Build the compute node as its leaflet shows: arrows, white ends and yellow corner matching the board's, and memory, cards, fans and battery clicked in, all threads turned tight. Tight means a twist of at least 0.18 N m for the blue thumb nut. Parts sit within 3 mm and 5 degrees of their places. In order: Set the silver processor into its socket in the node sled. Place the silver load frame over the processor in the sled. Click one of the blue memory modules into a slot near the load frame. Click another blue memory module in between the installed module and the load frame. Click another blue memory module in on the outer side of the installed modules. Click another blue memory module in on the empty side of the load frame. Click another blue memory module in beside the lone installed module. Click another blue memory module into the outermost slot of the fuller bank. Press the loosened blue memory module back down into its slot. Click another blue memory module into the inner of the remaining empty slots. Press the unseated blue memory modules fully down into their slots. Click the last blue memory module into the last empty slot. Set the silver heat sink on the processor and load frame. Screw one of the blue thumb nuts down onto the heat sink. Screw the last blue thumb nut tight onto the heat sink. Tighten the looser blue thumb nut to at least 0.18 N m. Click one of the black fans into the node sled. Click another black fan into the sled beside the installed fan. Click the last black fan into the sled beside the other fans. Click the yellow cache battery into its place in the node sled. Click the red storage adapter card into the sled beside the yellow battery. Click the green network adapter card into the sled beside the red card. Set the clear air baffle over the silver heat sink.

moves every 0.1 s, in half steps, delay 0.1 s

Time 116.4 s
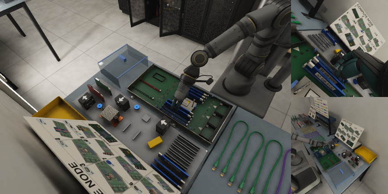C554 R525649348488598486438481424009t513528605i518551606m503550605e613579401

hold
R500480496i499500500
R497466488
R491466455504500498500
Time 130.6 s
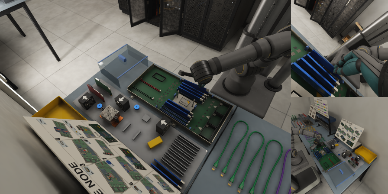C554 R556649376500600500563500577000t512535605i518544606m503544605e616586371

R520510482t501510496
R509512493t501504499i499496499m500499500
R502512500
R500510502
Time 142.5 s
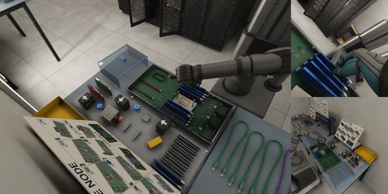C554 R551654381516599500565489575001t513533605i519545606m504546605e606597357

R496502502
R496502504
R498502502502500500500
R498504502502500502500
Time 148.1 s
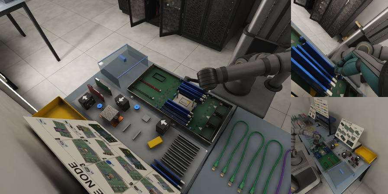C554 R561653373500600501563499578000t512537604i518544606m504541602e623595358

R496486500500500500500
R496474500
R496474500i500494498
Rt501507497i500493497m500499500
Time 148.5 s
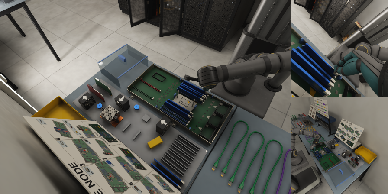C554 R561651373500600501563500577000t512537604i518544606m503542604e623595359

Rt501508497i499492497
Rt501509497m500498500
Rt502510496i499492497m500498499
Rt502510496
Rt501505498i499495498m500501500
Rt501497500i499502499m500505501
Rt500490501i500507500m500508501
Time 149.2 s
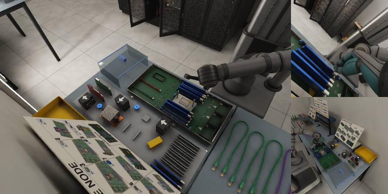C554 R561650373500600501563499578000t512538604i519543606m503542604e623594359

Ri500507500
hold
Ri500502500
hold
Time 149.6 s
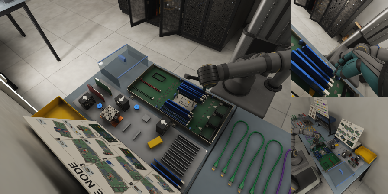C554 R561650373500600501563499578008t512529605i518550605m503550605e623594359

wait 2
R498500502
R488500503504500498500
R477502507507500493500
R467504510511500491500
R465504512511500489500
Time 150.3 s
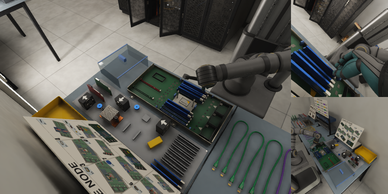C554 R559650374501600503563497578009t512528605i518550605m503550605e621595358

R465504512511500491500
R465504510511500491500
R465504510511500491500
R467504508511500491500
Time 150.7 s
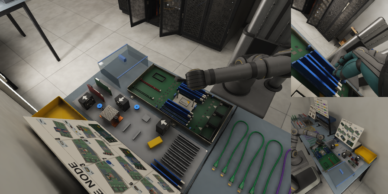C554 R553650376508599510563488577009t512528605i518550605m503550605e613598355

R479508506
R490512503504500498500
R498514502
R500512502
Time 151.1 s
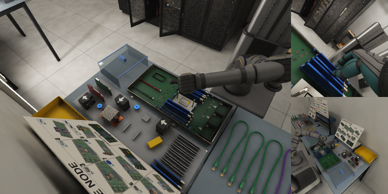C554 R549652377512598515562481576009t512528605i518550605m503550605e607601353

R500508504
R503504506t501500500
R505504507
R507504509
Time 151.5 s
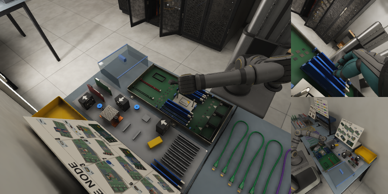C554 R549653378512598515562481576009t512528604i518550605m503550605e607601353

R505500507
R502494504
R500484502t501498501
R500474502
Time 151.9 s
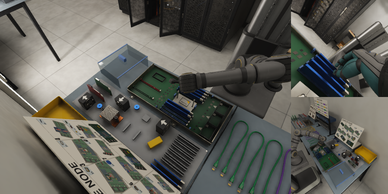C554 R550652379512598515562481576008t512529604i518550605m503550605e608601353

R500478500
R500488500
hold
hold
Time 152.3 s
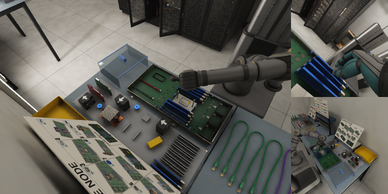C554 R550649379512598515562481576010t513528605i518550605m503550605e608600354

hold
B500497500
B500488500
B500475500
B500462500
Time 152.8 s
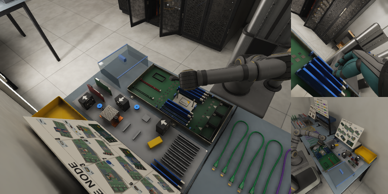C554 R549649380512598515562481576010t513528605i518550605m503550605e607600355

B500451499
B500443499
B500437500
B500434500
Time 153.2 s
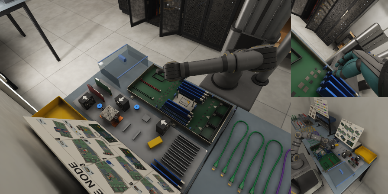C554 R534649392512598515562481576010t513528605i518550605m503550605e592600367

B500434499
B500437499
B501442500
B501451500
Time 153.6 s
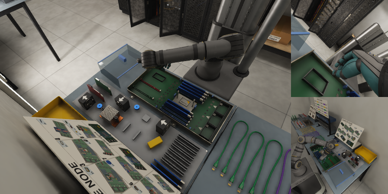C554 R513649410512598515562481576010t513528605i518550605m503550605e571600384

B500462500
B500475500
B500488500
hold
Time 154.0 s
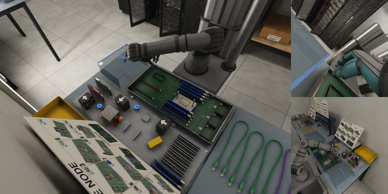C554 R500649421512598514562481576010t513528605i518550605m503550605e558600395

hold
hold
hold
R500478496500496500500
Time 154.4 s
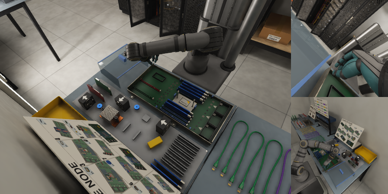C554 R500649421512598515562481576010t513528605i518550605m503550605e558600395

R502460482500488500500
R506460443504464498500
R509476402506436497500
R514490372507416495500
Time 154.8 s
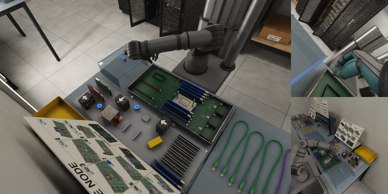C554 R500644417511598516556481580010t513528605i518550605m503550605e560598396

R514496361508408497500
R516498359508408497500
R516500359508406499500
R516500361508408501500
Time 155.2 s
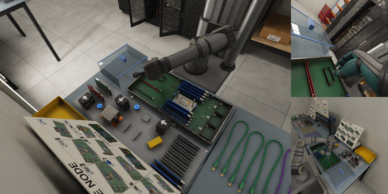C554 R502643394502597525507475597010t513528605i518550605m503550605e571600394

R516500361508406503500
R514500361507406505500
R514500361507406505500
R515500363505408506500
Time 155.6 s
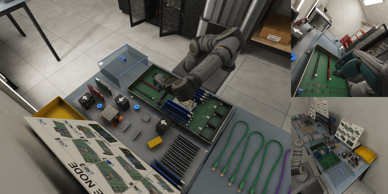C554 R504643369485595527453470583010t513528605i518550605m503550605e579602394

R515500363505408506500
R515500365503406508500
R513500366503406508500
R513500368501406508500
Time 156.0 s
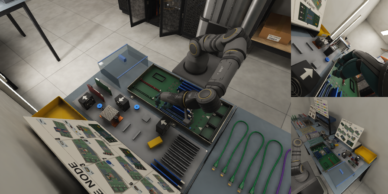C554 R507643344469594517417465543010t513528605i518550605m503550605e584603394

R511500366499406508500
R509500366497406508500
R507498368495406509500
R507498368495406509500
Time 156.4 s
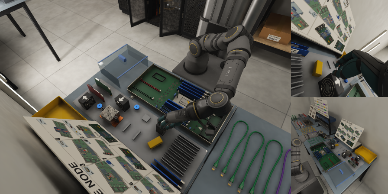C554 R509643319460592497409460491010t513528605i518550605m503550605e585602396

R507502370493406507500
R502518381493414507500
R501538399493428505500
R497552436494452503500
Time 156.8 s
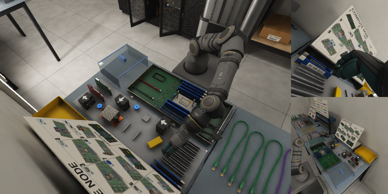C554 R511643297463590476426456449010t513528605i518550605m503550605e578601394

R495554470
R493538495
R494520503
hold
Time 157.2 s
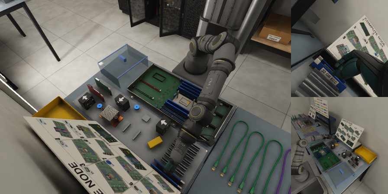C554 R512652286469588465444453432010t513528605i518550605m503550605e573605390

hold
hold
hold
hold
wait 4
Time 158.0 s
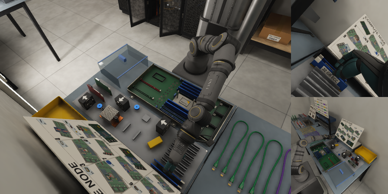C554 R512653286470588464443453432010t513528605i518550605m503550605e573605390

hold
R494508499
R492518497
R492522499
R496518502
R500516504
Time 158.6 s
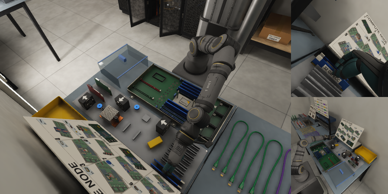C554 R511656285470588464443453432010t513528605i518550605m503550605e573606389

R502516504
R500512502
hold
hold
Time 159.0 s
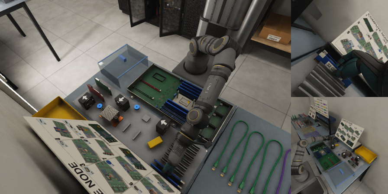C554 R511658286470588464443453432010t513528605i518550605m503550605e574608388

Rt500500499
Rt500504500i500497500m500497500
Rt500506500i500495500m500495500
Rt500505500i500495500m500495500
